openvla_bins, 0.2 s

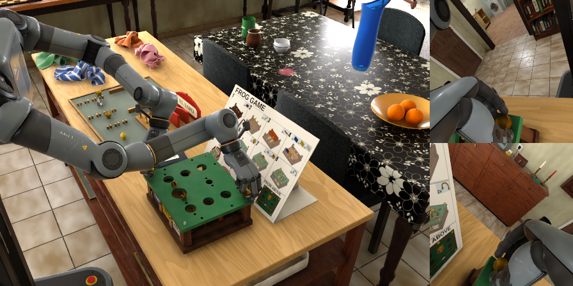R 95 144 1266, 0 82 58, 58 47 -66, 22, tips 17 28 124, 25 66 124, 6 67 125, -14 43 56. L -205 81 1354, 1 82 58, 31 -55 78, 22, tips 16 -28 124, 25 -66 124, 6 -66 124, -14 -43 56. Base. Camera 983, -1 -82 -58

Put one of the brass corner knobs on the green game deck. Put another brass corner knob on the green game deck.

128 128 128 129 70 87 80 128 124 128 128 131 128 128 131 128 128 128 130 128 128 128 129 70 87 80 128 132 128 129 124 128 128 125 128 128 128 129 128 128 128
